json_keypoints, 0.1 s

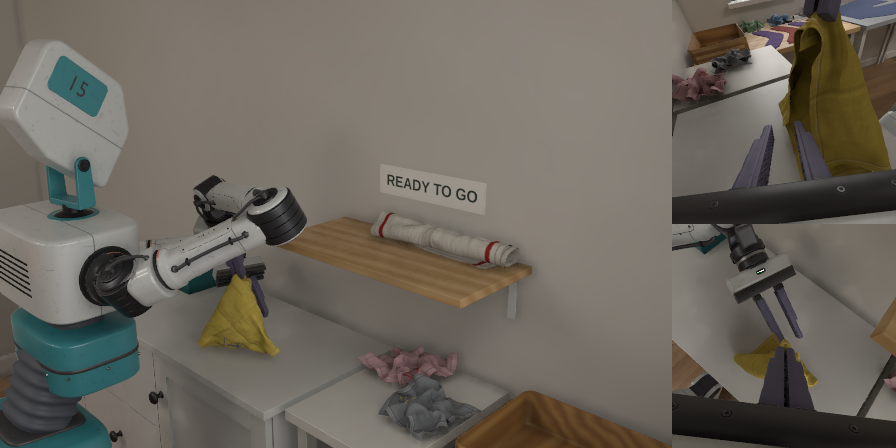R 410 -94 256, 42 26 -87, 52 -85 0, 2. L 474 -73 125, -27 -82 -50, -95 31 0, 30. Base. Camera -529 -1360 839, 68 68 -29, 71 -71 -1
{"right": {"points": [358.8, -124.7, 359.9, 403.7, -84.2, 255.7, 415.3, -103.0, 255.7]}, "left": {"points": [507.0, 26.3, 184.5, 450.7, -64.9, 125.0, 498.3, -80.4, 124.9]}, "base": [0.0, 0.0, 0.000]}

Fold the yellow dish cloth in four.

{"right": {"points": [358.7, -124.6, 360.0, 404.2, -85.0, 255.8, 414.7, -102.0, 255.8]}, "left": {"points": [497.7, 4.4, 172.1, 441.8, -87.0, 112.4, 489.4, -102.4, 112.5]}, "base": [-0.1, 0.1, 0.000]}
